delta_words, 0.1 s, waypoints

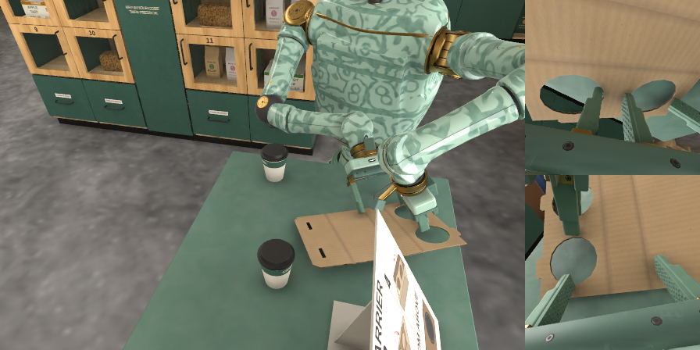R 273 641 664, 22 56 -80, -97 4 -24, 100. L 334 619 585, 38 92 5, -17 2 99, 25. Base. Camera 666, -2 63 78, 100 3 0

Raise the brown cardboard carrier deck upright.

R up 1 near 5 tipaway 1 ccw 1 tipright 2 close 1 L left 1 down 6 away 5 tipaway 1 cw 1 tipleft 6 close 4 B500500500
